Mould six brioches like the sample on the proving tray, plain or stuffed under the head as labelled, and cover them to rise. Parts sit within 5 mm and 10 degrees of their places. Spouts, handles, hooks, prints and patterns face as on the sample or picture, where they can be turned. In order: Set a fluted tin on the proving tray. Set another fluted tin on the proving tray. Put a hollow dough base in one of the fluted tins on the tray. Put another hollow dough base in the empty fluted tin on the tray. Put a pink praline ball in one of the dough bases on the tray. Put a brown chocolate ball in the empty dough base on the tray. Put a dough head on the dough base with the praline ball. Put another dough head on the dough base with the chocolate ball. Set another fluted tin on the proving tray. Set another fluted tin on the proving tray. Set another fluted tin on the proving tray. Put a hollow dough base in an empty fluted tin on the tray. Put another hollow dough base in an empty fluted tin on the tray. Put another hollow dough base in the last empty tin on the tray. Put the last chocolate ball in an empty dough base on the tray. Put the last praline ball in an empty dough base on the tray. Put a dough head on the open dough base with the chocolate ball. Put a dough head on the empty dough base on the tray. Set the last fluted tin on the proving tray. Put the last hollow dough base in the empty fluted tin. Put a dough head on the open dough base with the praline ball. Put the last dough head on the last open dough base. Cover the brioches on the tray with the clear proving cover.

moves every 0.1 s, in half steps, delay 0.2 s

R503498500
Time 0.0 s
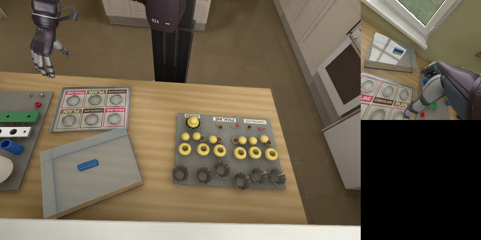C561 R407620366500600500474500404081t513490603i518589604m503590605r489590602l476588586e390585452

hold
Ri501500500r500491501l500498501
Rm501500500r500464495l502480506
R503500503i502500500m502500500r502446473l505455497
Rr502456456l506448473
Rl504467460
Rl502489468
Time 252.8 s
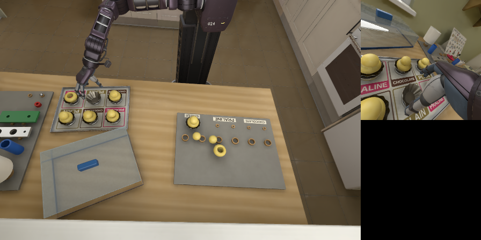C561 R415670378507599486432494427080t512493604i520586605m505586605r492534555l482533550e439622468

R615494449501486499500
R615500449500486500500
R614500451500486500500
R614500451500484500500
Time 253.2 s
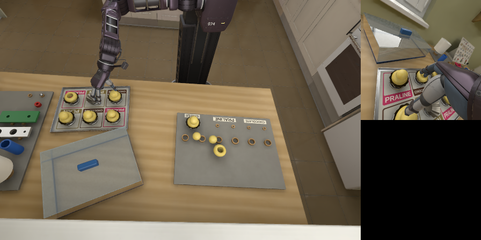C561 R437668368508599487440495421080t512493604i520586605m505586605r492534555l482533550e440619460

R614498451500484500500
R614498451500486500500
R615498449500486500500e535480427
R614500451500486500500
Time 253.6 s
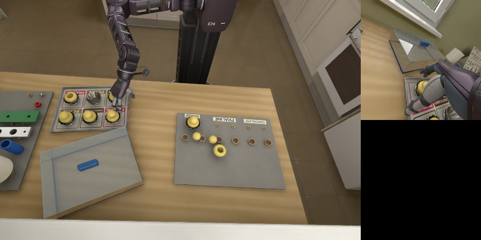C561 R459668358509599488448495415080t512493604i520586605m505586605r492534555l482533550e444617447

R614498451500484500500
R614500451500484500500
R615498449499486499500
R614498451499486499500
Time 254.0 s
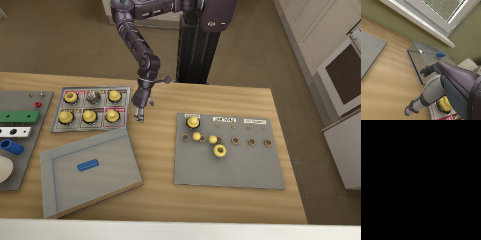C561 R481668348510599490457495410080t512493604i520586605m505586605r492534555l482533550e453613432

R614498453500486500500
R614498453500484500500e572488436
R614498453500486500500
R614498451499486499500
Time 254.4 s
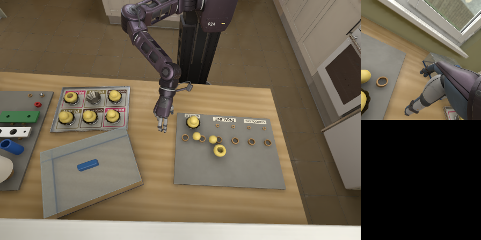C561 R504668339511599491466495406080t512493604i520586605m505586605r492534555l482533550e466612418

R612498452499486499500
R612498452499484501500
R612498452499486501500
R615500452497486500500
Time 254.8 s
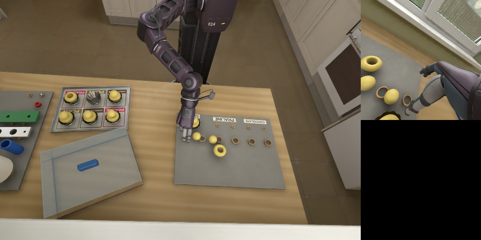C561 R526668329512599492475495403080t512493604i520586605m505586605r492534555l482533550e484612407

R614502453499486499500
R604510457500488500500
R588520464500492500500
R554532478
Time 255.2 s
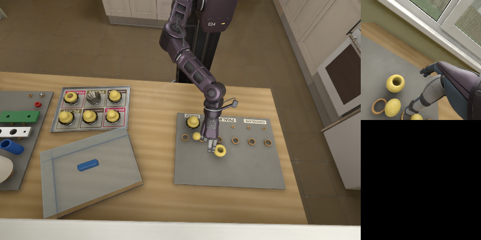C561 R548669319513599494485496401080t512493604i520586605m505586605r492534555l482533550e507616400

R523536492497498500500
R503526500
R499510501
hold
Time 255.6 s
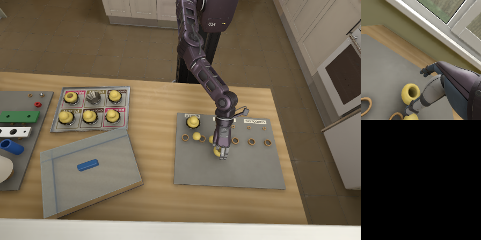C561 R555675316513599493487495401080t512493604i520586605m505586605r492534555l482533550e518622400

hold
hold
R501516504t500506500i500496500m500495500
R501534504
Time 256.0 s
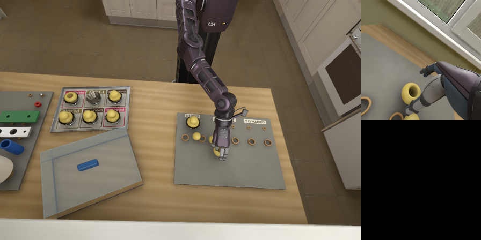C561 R555676316513599493487495401080t512493604i520586605m505586605r492534555l482533550e518622400

R501544504t500505500i500496500m500495500
R501536501i499500500m500498500
R500522503t500507501i500497500m500496500r500500499l500500499
Rt500501500i500498500m500499500r501500500l501500500
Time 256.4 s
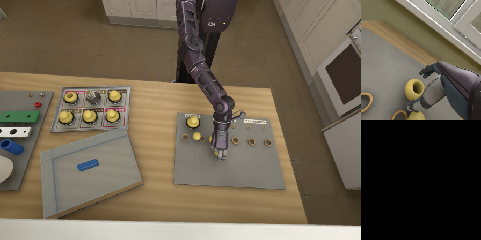C561 R555683316513599493487495401069t513499604i520581606m505580605r492534555l482533550e519626400

Rt500499500r500500501l500500501
R501498501r500500501l500500501
hold
hold
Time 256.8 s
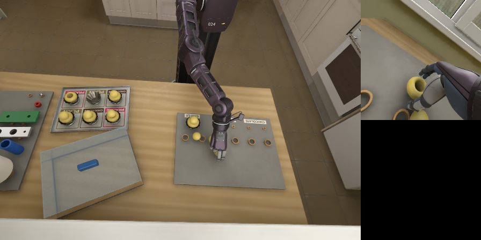C561 R555684316513599493487495401067t512500605i520579606m505579605r492534556l482533550e519627401

hold
hold
hold
R501498504
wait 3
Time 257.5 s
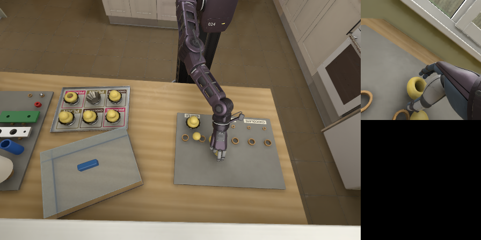C561 R555684316513599493487495401067t512499605i520579606m505579605r492534556l482533550e519627401

Rt500511500i500489500m500488500
hold
Rt500511500i500490500m500488500
Rt500503500m500495500
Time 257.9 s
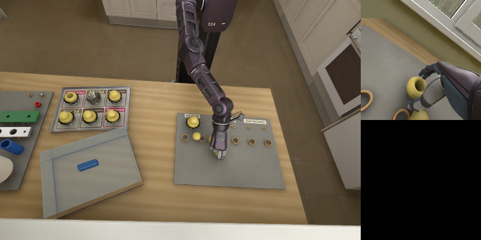C561 R555684316513599493487495401052t513507605i520571606m505571605r492534556l482533550e519627401

Rt500501500i500500499m500499500r500500499
Rt500506500i500499500m500498500r500500498l500500498
R500494503t500508499m500498499r500500497l501500498
R500488503t500508499i500497500m500496499
R500472503i500495499m500495499r500500498l501500498
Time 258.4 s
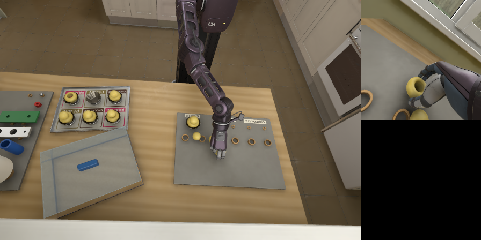C561 R555684316513599493487495401049t513507605i520569605m505569605r492534555l482533550e519627401

R503454503t500507500i499494499m500494499r500500498
R494430506500502500500r500500498l500500498
R481410512500506500500i500497500r500500498l500500498
R453412523500510500500
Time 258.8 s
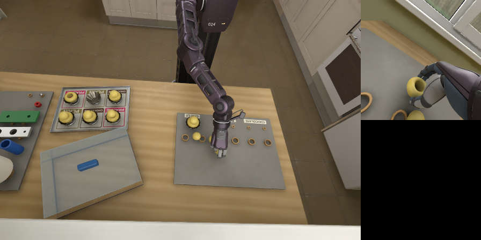C561 R555678316513599493487495401046t512509604i520567605m505568605r492534552l483533547e516622400

R425438537500512500500t501508499i500497500r500500498l500501498
R403466547500512500500
R393486551500512500500
R392496552500514500500
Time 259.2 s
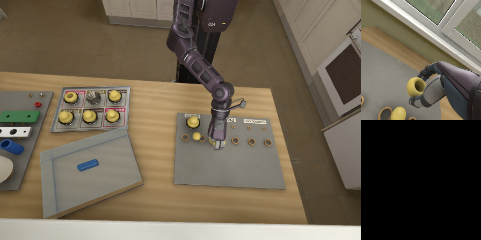C561 R544664321513599492480494402045t513510604i520567605m505567605r492534550l482533545e499612402

R392500552501514501500r500501499l500501499
R392500552501514501500
R393500551503514500500
R393498551501514499500e417498556
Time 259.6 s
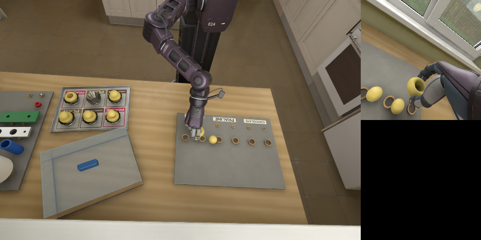C561 R522663331512599490471494404044t513510604i520567605m505567605r492534549l482534544e478610410

R393498551500512500500t500506500r499501499e421500560
R392498552500512500500e427504563
R392498552501514501500t500507500i500495500m500495500e431504570
R393500551501514501500
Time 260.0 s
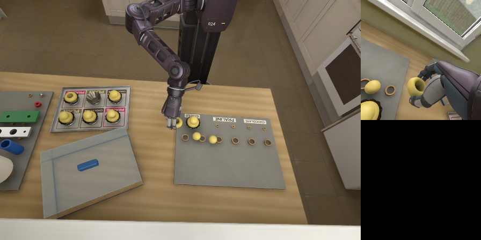C561 R501663340511599489463494407044t513511604i520567605m505567605r492535548l482535544e462610422

R395498550500514500500
R395498550500514500500
R393498551501514501500
R393498551501514501500
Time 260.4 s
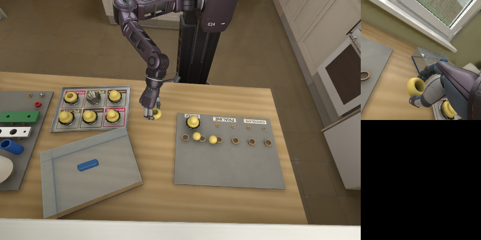C561 R479663350510599489454495411043t513510605i520565605m505566606r491535548l482535544e450612436

R393498551500514500500
R392498550500514500500
R392498550500514500500
R395500550501514501500
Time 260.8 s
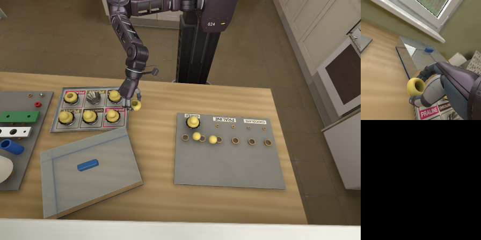C561 R458663359509599488446495416042t513511605i520565605m505566606r491535548l482535544e443617451

R393498551501514501500
R393498551500514500500
R392498550500514500500i500498499r500500501
R395504550499512501500m500497499l500500501
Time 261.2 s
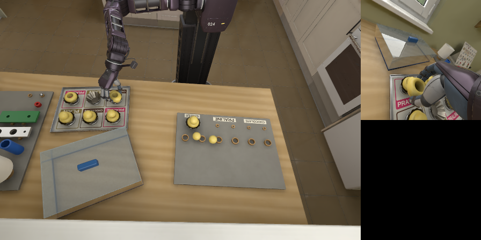C561 R436663369508599488438495422042t513511605i520565605m505565606r491535548l482535544e440620462

R396510548500512503500
R412528541501512501500i500497500e500514520
R439554529500510500500t500508499m500496499
R467564515
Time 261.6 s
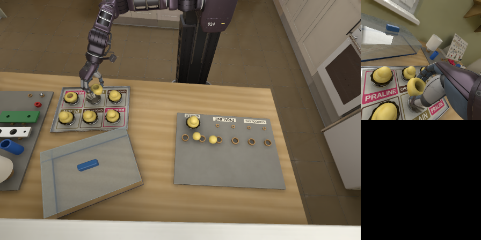C561 R415664378507599487432495427042t513511605i520565605m505566605r491535549l482535544e439622469

R487558507r500500499
R499538501t500507499l500500499
hold
Rt500506500
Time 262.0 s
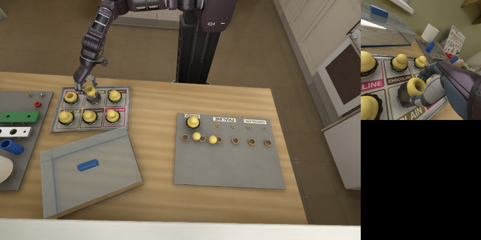C561 R408676381507599486429495429041t513511604i520565605m505566605r491535549l482535544e439623469

Rr500500501l501500500
Rt500505500m500497499l501500501
Rt500506499i499498500
hold
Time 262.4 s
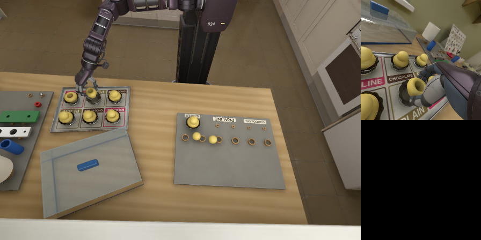C561 R408677381506599486429495429042t513511605i520565605m505565605r491535548l482535544e439623469

R504498499
hold
R504500499t500508499i500496499m500495499r500500499
hold
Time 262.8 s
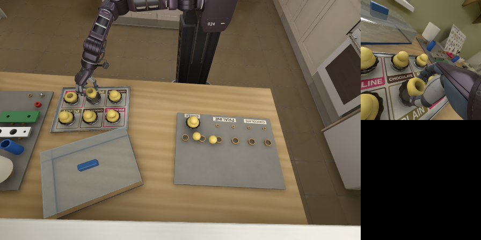C561 R408677381507599486429495430042t512511604i520565605m505566605r491535549l482535544e439623469

Rl500500499
hold
R503500500
R501512499
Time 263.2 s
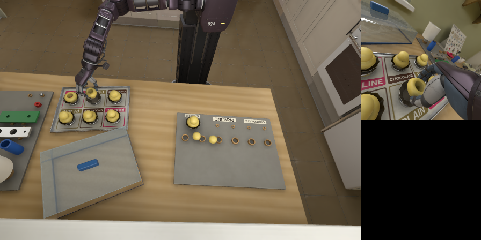C561 R408677381506599486429495430041t512511604i520565605m505565605r491535548l482535544e439623468

R501524499
R501528499t501507500i500497500l500500501
R503524500t501506500
R501512501r500500501
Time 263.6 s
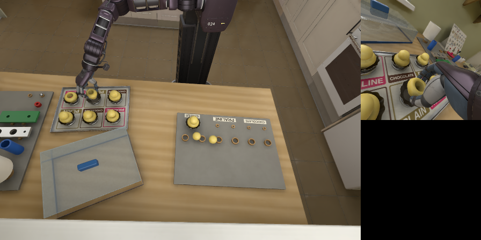C561 R408680381507599486429495429041t512512604i520565605m505565605r491535548l482535544e439623467

Rm500496500
Ri500498500m500497500
Rt500506500
Rm500497499l501499501
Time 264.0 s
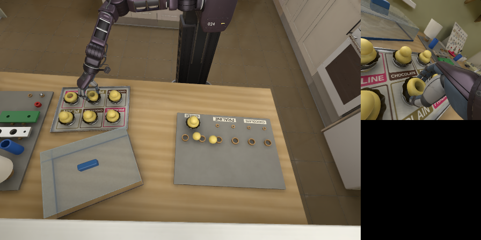C561 R408683381507599486429495429041t513511605i520565605m505565605r492535549l481535545e439623467

R503500500t500503500i500499500m500498500
Rt500500499i500499500m500499500l500501500
R503500500t500498500i500502500m500502500l500501499
Rt500496500i500504500m500504500
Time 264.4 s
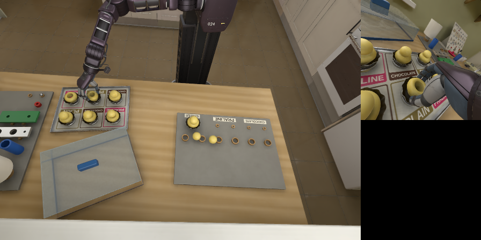C561 R408683381507599486429495429042t513511605i520565605m505565606r492535549l482534545e439623466

Rt500490500i500511500m500512499r500500501l500499501
Rt500490500i500512500m500513500r500498503l500499503
R503496500t500493500m500509500
R503494500r500498503l500500502
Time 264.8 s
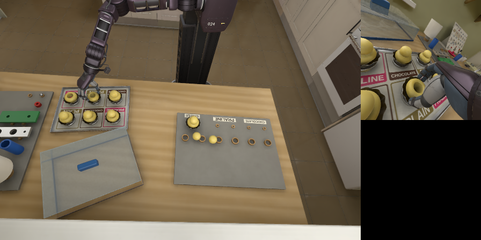C561 R408683381506599486429495429056t513504605i520572606m505573606r492535550l482534545e439623466

R504482501r500500502l500500501
R503466503i500501500l500500501
R501454501r500501502l501499502
R503452500l501499502
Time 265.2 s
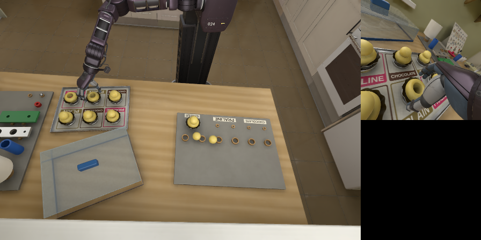C561 R408682381506599486429495429067t512499605i520578605m505579606r492533553l481534548e439623467

R503464500
R503482500r500500501
hold
R503498500
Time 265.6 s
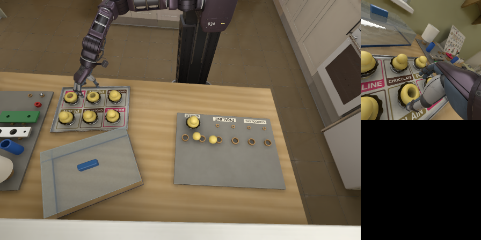C561 R408673381506599486429495430067t512499605i520579605m505579606r492534555l482533550e439622469

hold
R506496500t500504500i500495500m500496500
R521480493
R541466485499496501500t500504500i500495500m500496500
R575470474499492501500t500504500i500495500m500495500
